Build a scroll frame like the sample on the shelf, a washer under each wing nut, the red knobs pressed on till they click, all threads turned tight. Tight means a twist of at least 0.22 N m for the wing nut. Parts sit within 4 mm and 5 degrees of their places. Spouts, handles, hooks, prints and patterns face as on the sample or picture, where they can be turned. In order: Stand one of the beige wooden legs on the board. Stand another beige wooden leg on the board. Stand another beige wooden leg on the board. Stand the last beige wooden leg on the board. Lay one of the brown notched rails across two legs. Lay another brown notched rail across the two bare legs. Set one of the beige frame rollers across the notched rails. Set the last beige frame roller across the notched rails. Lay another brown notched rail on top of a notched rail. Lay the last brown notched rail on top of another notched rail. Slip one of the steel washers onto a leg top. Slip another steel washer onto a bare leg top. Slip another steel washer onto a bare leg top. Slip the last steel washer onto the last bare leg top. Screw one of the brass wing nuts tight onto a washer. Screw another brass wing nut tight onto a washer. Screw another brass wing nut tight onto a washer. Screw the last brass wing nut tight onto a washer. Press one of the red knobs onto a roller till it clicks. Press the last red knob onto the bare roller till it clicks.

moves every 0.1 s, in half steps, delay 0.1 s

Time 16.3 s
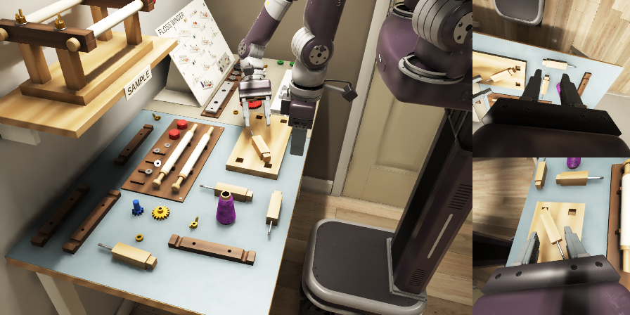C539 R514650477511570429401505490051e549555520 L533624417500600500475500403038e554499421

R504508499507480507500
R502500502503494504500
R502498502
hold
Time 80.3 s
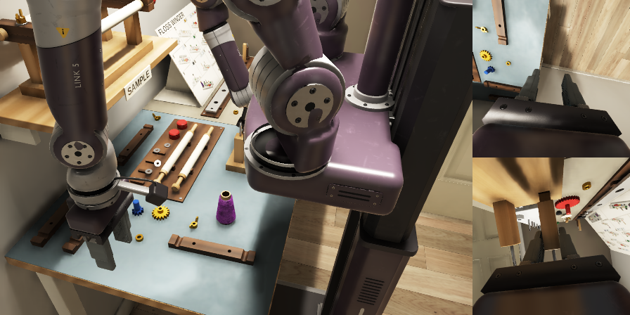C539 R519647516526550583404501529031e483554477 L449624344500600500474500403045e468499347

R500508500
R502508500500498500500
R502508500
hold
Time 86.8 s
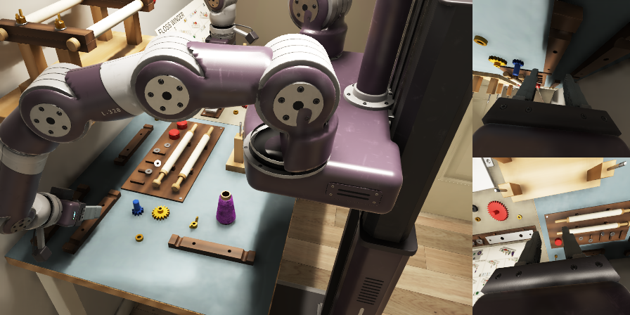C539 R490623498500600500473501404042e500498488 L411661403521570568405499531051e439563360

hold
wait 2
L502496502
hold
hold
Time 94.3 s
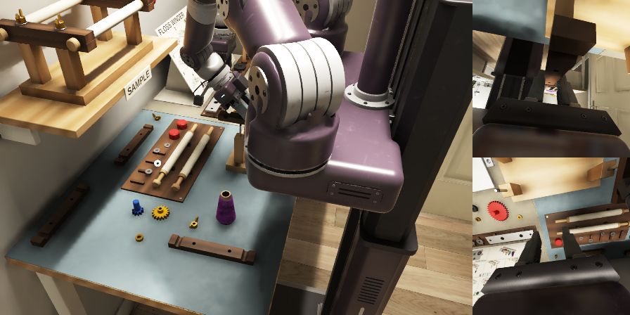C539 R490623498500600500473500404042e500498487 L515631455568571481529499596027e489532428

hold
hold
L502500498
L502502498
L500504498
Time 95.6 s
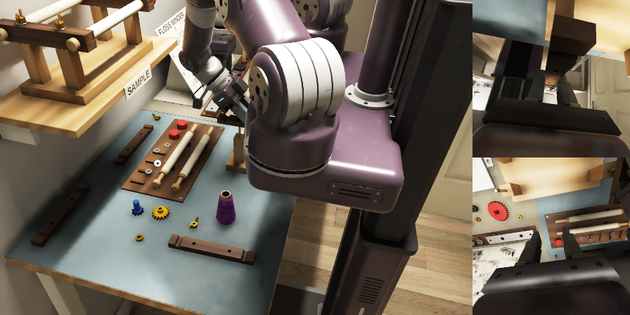C539 R490623498500600500473500404042e500498488 L515633454568571481528499596027e488534429

L504504497
L502506498
L502508498
L502508500
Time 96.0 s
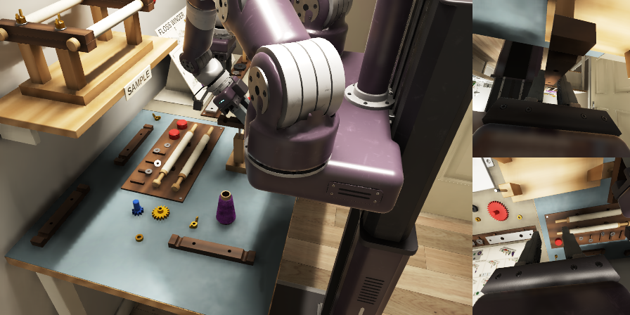C539 R490623498500600500473500404042e500498488 L515634454568571481529499596027e489535429

hold
L502506498
hold
hold
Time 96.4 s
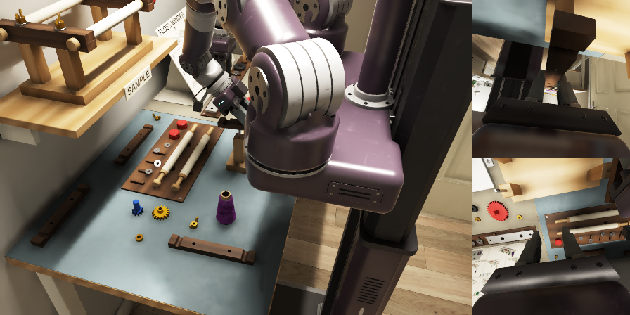C539 R490623498500600500473500404042e500498488 L515635454569570481529499596027e488537429

hold
L502504498500500502500
L500504498500500500500
L500508498
L502510498
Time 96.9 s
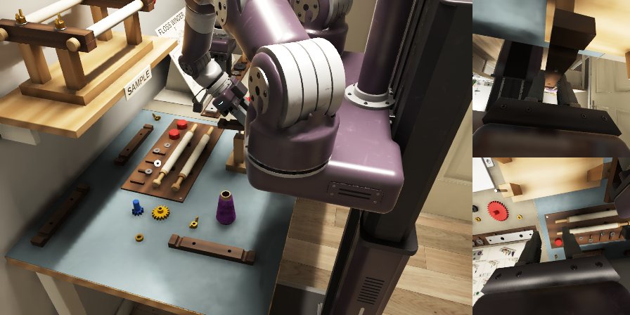C539 R490623498500600500473500404042e500498488 L515635454570569480528499596027e488537429

hold
hold
L502504498500494502500
L504496499500482500500
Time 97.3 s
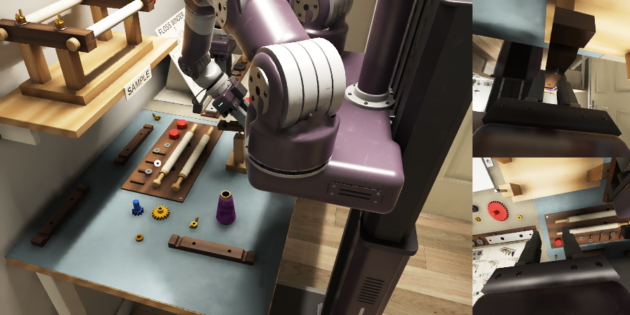C539 R490623498500600500473500404042e500498488 L515636454569570481528499596027e488538429

L502488502500474498500
L504492501498472498500
L504494501498470500500
L504494501498470500500
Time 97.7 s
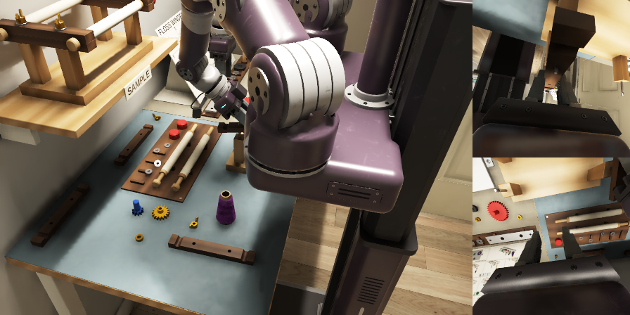C539 R490623498500600500473500404042e500498487 L515636455572569493511500599027e486535428

L503494504498470500500
L503496504498470500500
L503498506500470500500
L503498506500468498500
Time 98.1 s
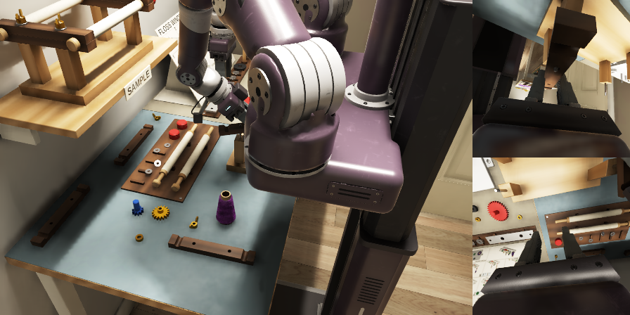C539 R490623498500600500473500404042e500498488 L516635456572569506491500600027e485532426

L501496504498466498500
L500496502496468499500
L500496500494468499500
L500496500496466499500
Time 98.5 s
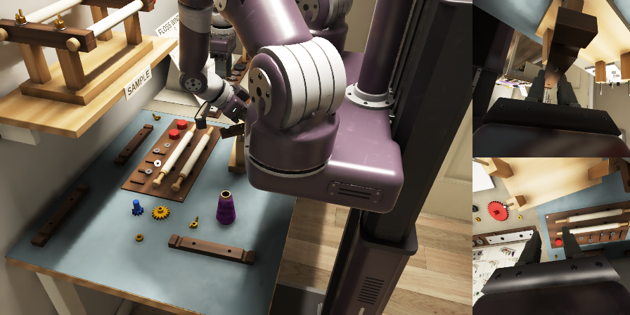C539 R490623498500600500473500404042e500498488 L516635458569569521471500596027e485530424

L500496500496466499500
L500496500496468499500
L500496502496468499500
L500496502496468499500
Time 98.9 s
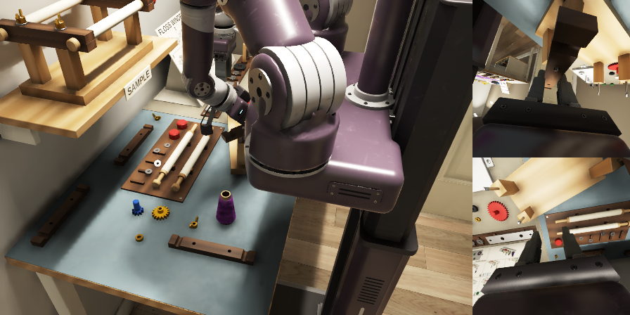C539 R490623498500600500473500404042e500498488 L516635458564569534452501588027e485528422

L500496500494466499500
L498496500494466499500
L498496502496466499500
L496496503498464500500
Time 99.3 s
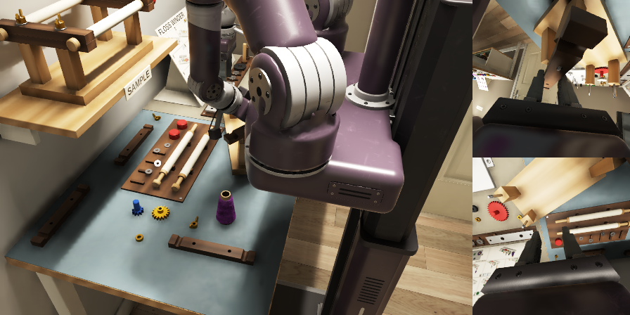C539 R490623498500600500473500404042e500498488 L516635459556570544435504576030e487526421

Re500500500 L494498503498464500500e515492504
L494498503498466502500
L494500503498466502500
L494500503496464503500
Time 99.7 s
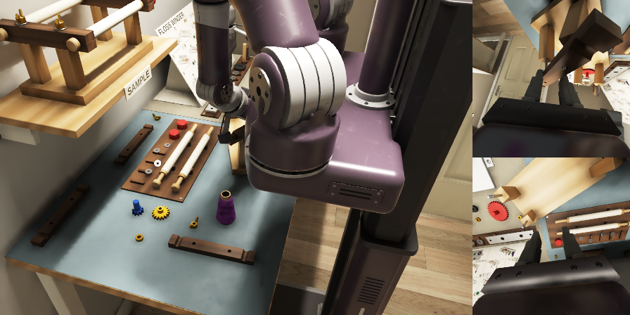C539 R490623498500600500473500404042e500498488 L515634459546570554421504561033e490525421

L494504503496464503500
L494506503496464503500
L494508503496464503500
L494510501496470503500
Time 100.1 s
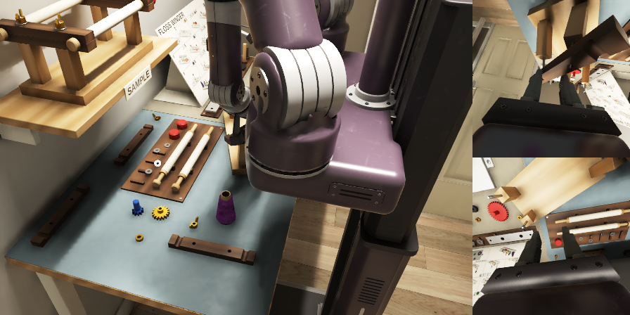C539 R490623497500600501473501404042e500498488 L515633460534571562410505543035e494523421

L496512501496480501500
L500502500500506500500
hold
hold
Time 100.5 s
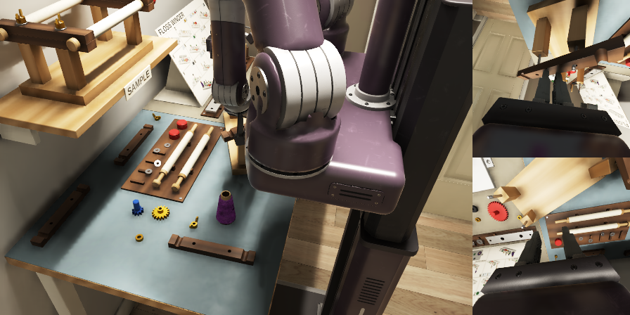C539 R490624498500600500473501404042e500498488 L514632460532571563409506540000e496522420

hold
hold
hold
L500498498499508496500
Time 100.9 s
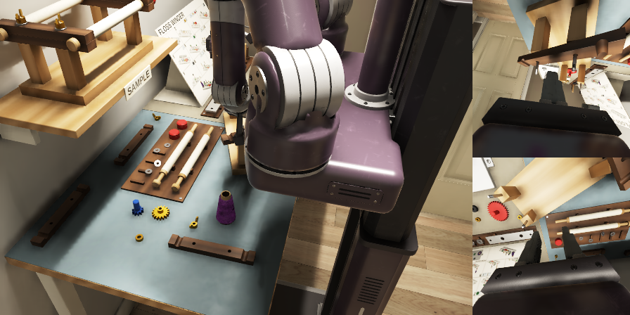C539 R490623498500600500473500404042e500498488 L514633460531571563408505540000e496522420

L500496498497516494540
L499496496497526494540
L501496494495532497540
L501496494496534501524
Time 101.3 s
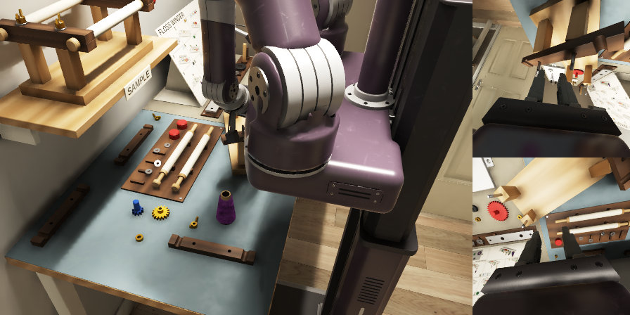C539 R490623498500600500473500404042e500498488 L514632460542571557415509552039e492522420

L501496494497536505500
L501498492497536508500
L501500492497536510500
L501500494496534513500
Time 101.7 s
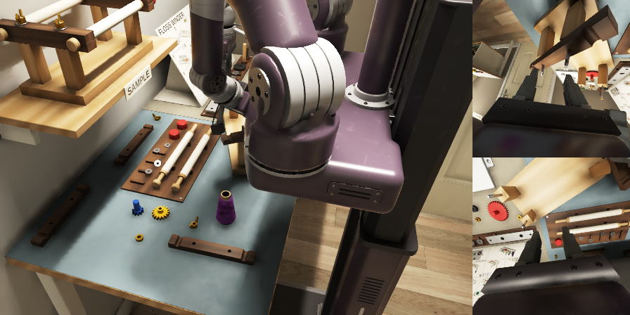C539 R490623498500600500473500404042e500498488 L514632459552574543431507572051e489521420

L501500492496532515500
L501500492498532514500
L499502492498532516500
L499504494498532516500
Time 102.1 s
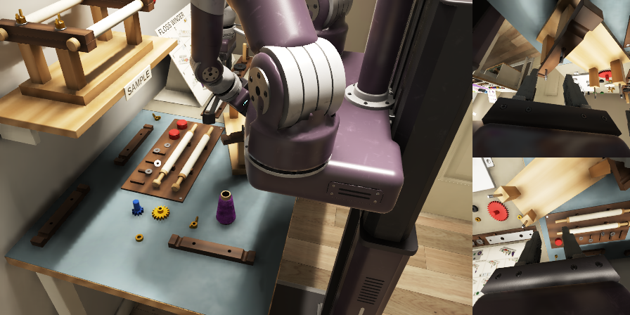C539 R490623498500600500473500404042e500498488 L514632458553580529449503586051e490519421

L501504494498528516500
L499504494498524514500
L499502496498518512500
L502500498499510506500
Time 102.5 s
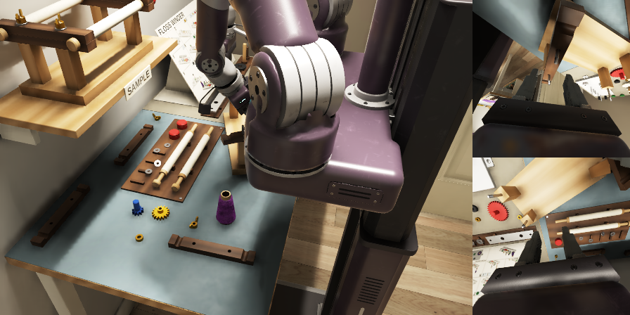C539 R490623498500600500473500404042e500498488 L513633457548586518467499594051e493518423

hold
hold
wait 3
L503500495
hold
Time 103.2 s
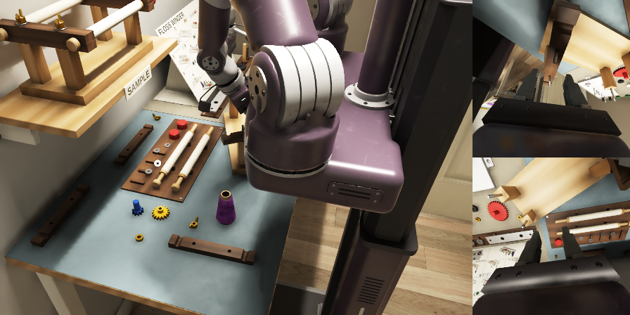C539 R490623498500600500473500404042e500498488 L514633457547587516469499595051e494518423

hold
hold
L506518499
L512538502
L512544502
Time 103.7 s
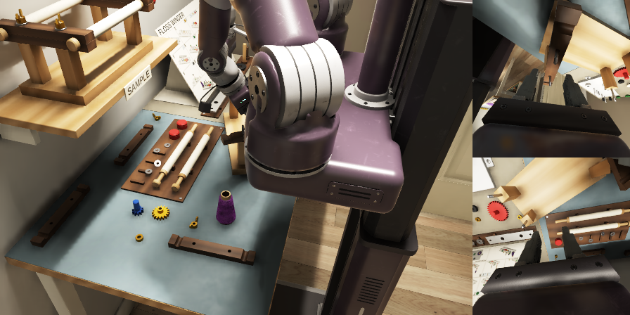C539 R490623498500600500473500404042e500498488 L514635457547587516469499595051e494519424

L510534503
L506518499
hold
hold
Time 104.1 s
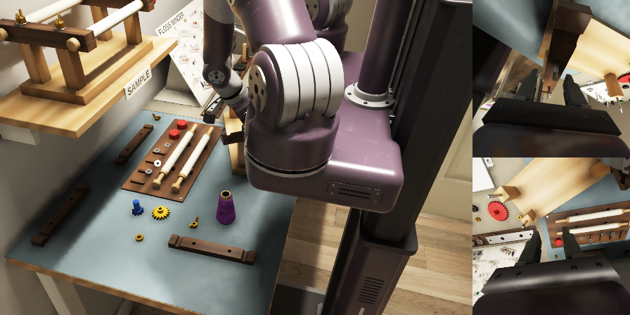C539 R490623498500600500473500404042e500498488 L516642458547587516469499595051e495526427

hold
L502500498500500500460
L502500498500500500460
L502498498500500500460
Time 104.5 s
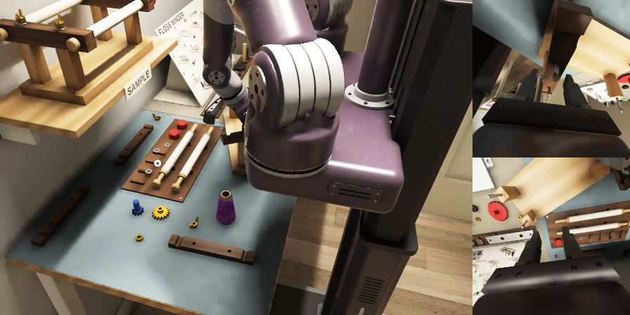C539 R490623498500600500473500404042e500498488 L516642458547587516469499595037e495526427

L501498496500500500473
hold
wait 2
L502500498500506502500
L503500495500510502500
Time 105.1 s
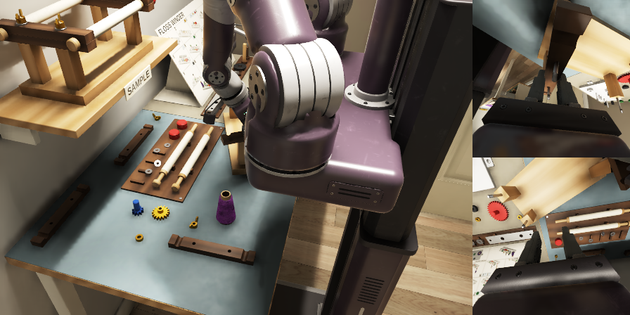C539 R490623498500600500473500404042e500498487 L516642458547587516470499595027e495526427

L503500495500514502500
L504502497500514502500
L504502497500514502500
L504502497500514502500
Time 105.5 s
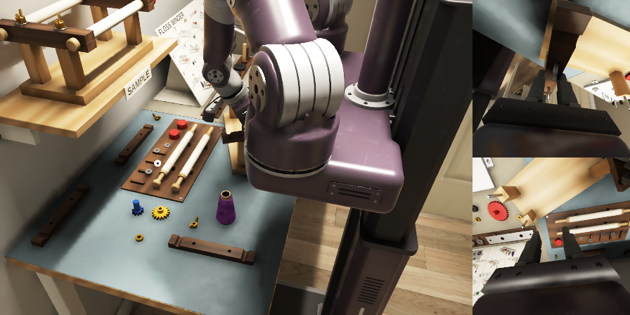C539 R490623498500600500473500404042e500498488 L517643457548587512478499597027e495526428

L504502497500514502500
L504504497501512504500
L504506497
L502510498500504502500
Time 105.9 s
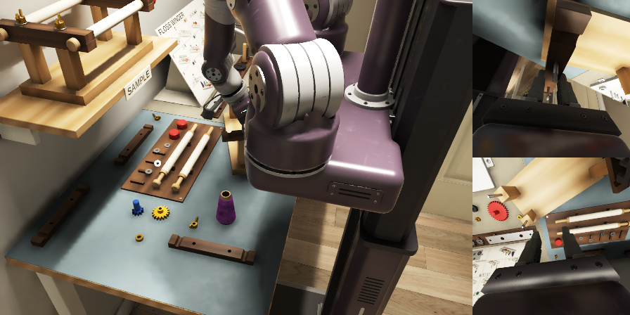C539 R490623498500600500473500404042e500498488 L517643457548587508487499599027e495527428

L502512498
L502516498
hold
hold
